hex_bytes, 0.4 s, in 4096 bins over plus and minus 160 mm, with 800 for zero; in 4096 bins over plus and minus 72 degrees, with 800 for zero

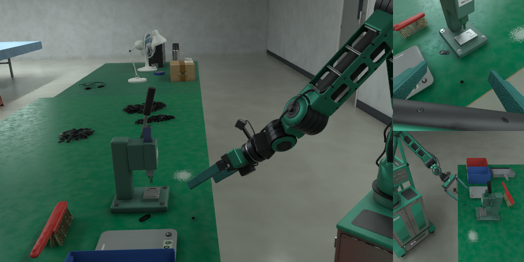R 16 491 957, -72 62 30, 56 28 78, 128. Camera 629, -1 33 94, 100 2 0

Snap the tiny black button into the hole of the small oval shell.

6F57EA9E978E7EE698000
